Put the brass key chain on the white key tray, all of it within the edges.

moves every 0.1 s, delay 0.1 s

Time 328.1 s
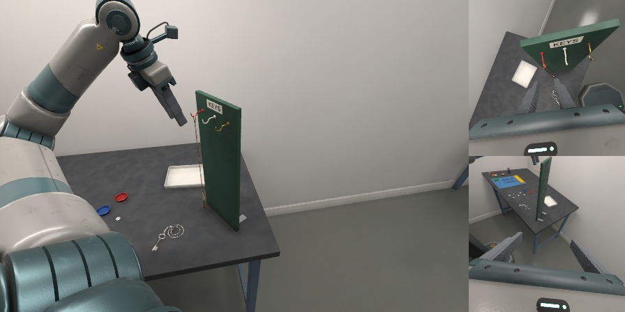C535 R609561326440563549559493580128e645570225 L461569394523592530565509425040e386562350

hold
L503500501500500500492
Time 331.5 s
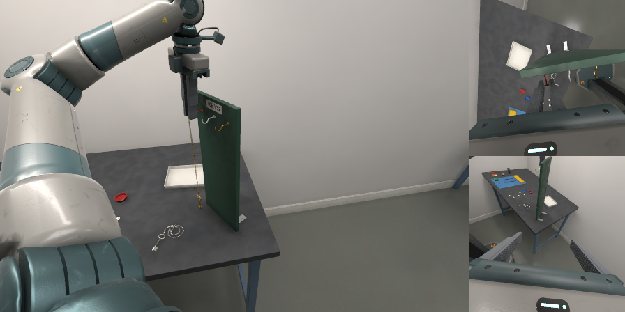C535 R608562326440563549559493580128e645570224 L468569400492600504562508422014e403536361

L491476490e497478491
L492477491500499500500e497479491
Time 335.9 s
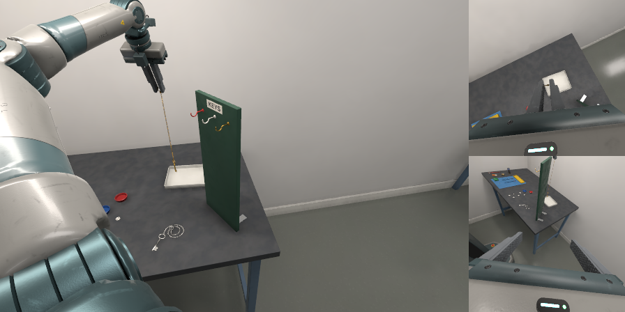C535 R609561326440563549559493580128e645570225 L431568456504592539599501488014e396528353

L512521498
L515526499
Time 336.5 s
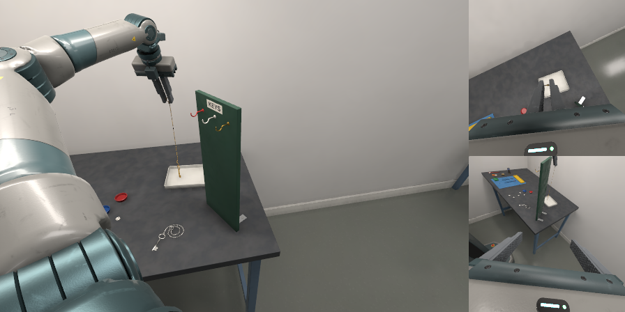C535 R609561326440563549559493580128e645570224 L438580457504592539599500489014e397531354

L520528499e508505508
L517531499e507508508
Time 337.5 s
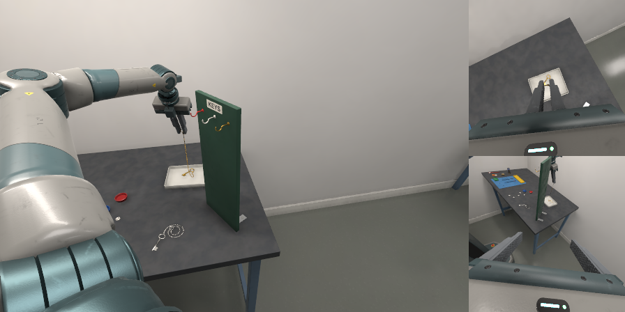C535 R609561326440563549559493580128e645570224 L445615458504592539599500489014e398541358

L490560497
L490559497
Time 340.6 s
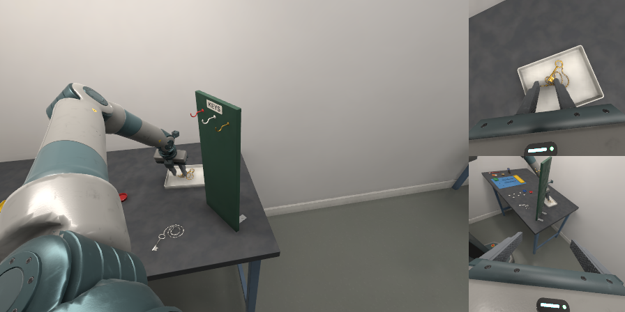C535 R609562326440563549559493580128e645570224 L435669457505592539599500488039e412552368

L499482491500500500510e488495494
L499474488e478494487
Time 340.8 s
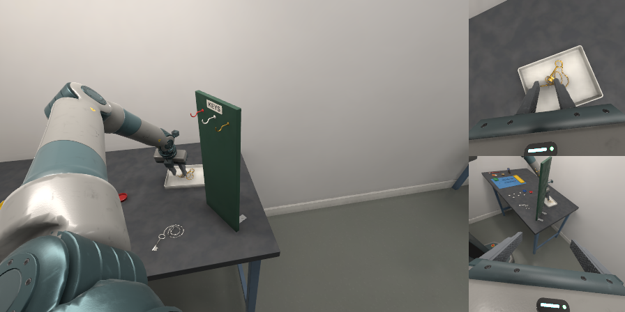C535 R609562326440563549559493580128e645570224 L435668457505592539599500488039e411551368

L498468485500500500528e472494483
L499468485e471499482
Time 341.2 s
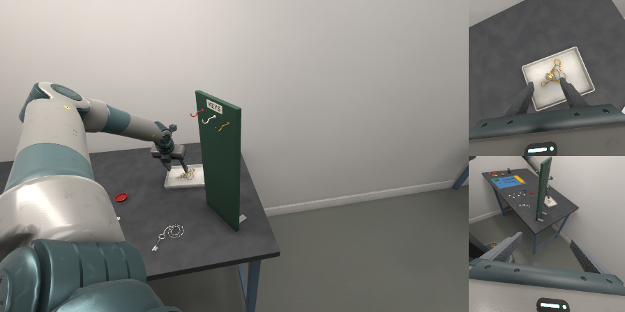C535 R609561326440563549559493580128e645570224 L435659453505592539599500488070e403549363

L499478490
L499479490e485502488
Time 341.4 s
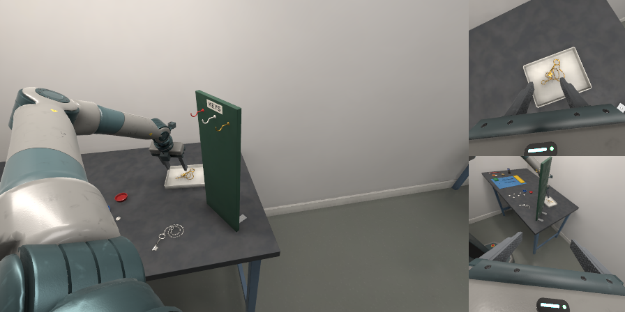C535 R609561326440563549559493580128e645570225 L435656452505592539599500488070e398551360

L500479489e490493491
L500478489e498479496
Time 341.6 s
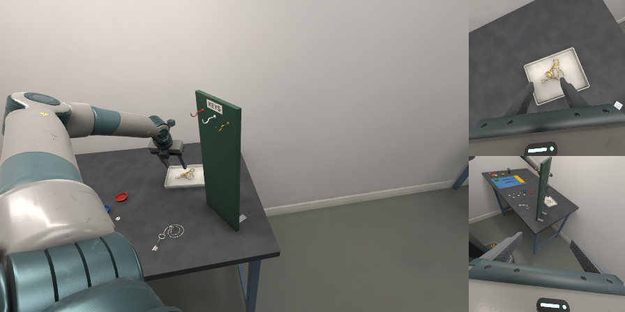C535 R609561326440563549559493580128e645570224 L435653451505592539599500488070e395552358

L499471485
L498463482
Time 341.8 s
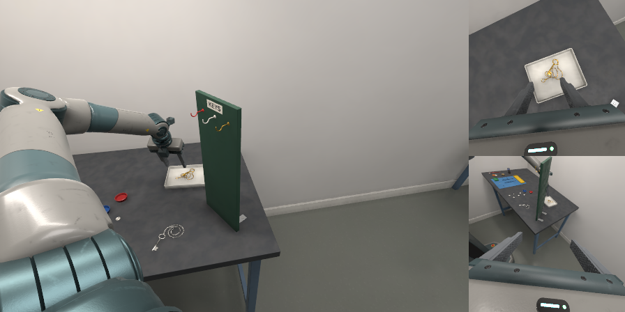C535 R609561326440563549559493580128e646570225 L435650449505592539599500488070e394550357

L496461481
L496465483500500500500
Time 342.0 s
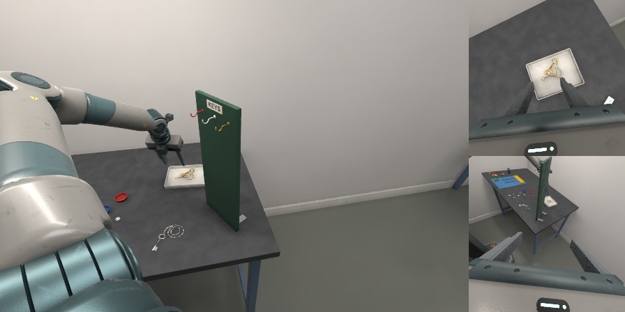C535 R609562326440563549559493580128e645570224 L435644447505592539599500488070e395542356

L497477488
L498487493
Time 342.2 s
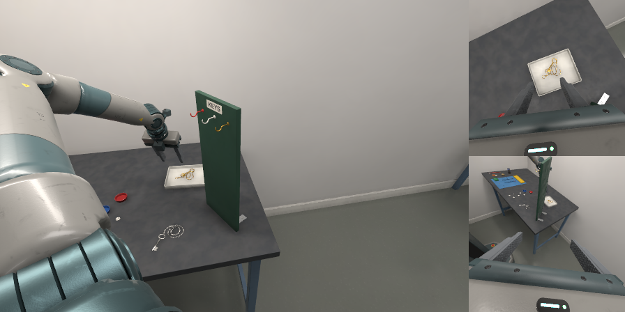C535 R609561326440563549559493580128e645570225 L434639445505592539599500488070e395534354

hold
hold
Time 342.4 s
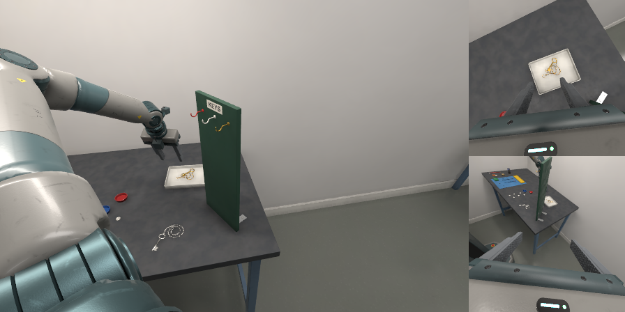C535 R609561326440563549559493580128e645570225 L434637444505592539599500488070e395531353

hold
hold
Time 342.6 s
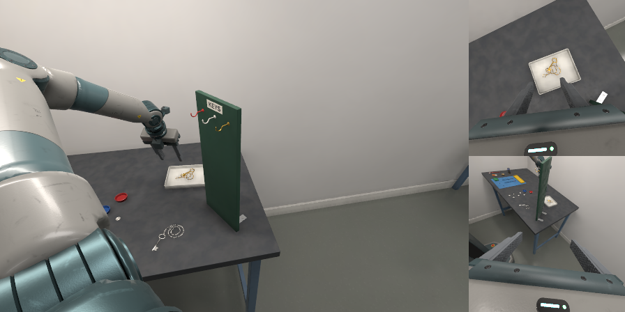C535 R609562326440563549559493580128e645570225 L434637444505592539599500488070e395531353

hold
hold
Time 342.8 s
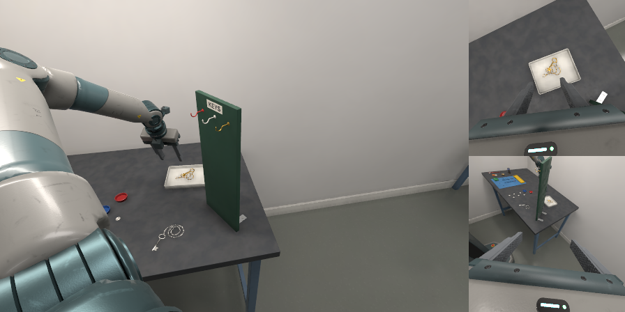C535 R609561326440563549559493580128e645570225 L434637444505592539599500488070e395531353

hold
hold
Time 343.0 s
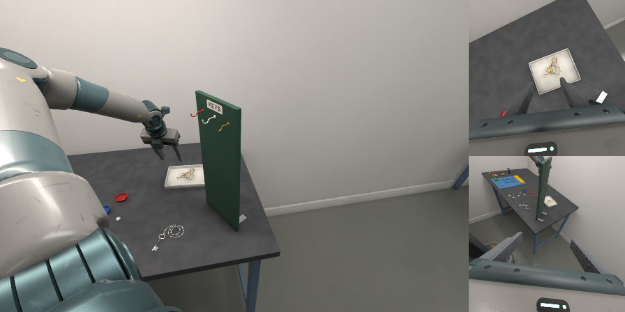C535 R609561326440563549559493580128e645570225 L434637444505592539599500488070e395531353

hold
hold
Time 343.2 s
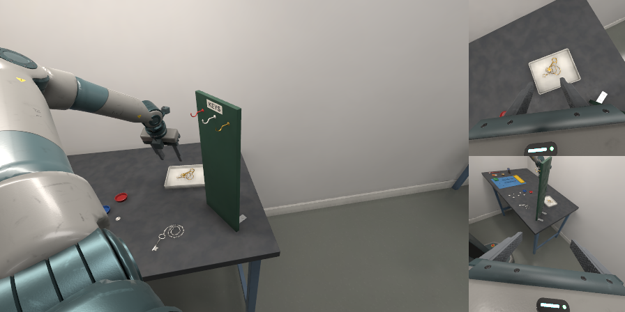C535 R609561326440563549559493580128e645570225 L434637444505592539599500488070e395531353

hold
hold
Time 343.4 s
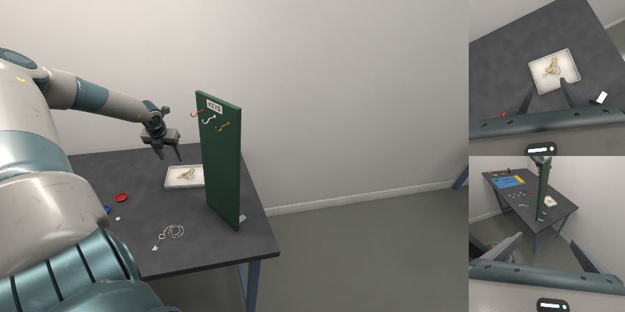C535 R609561326440563549559493580128e645570225 L434637444505592539599500488070e395531353

L500498498
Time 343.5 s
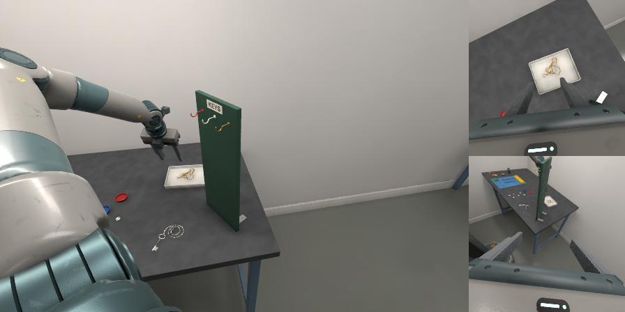C535 R609561326440563549559493580128e645570225 L434637444505592539599500488070e395531353

done
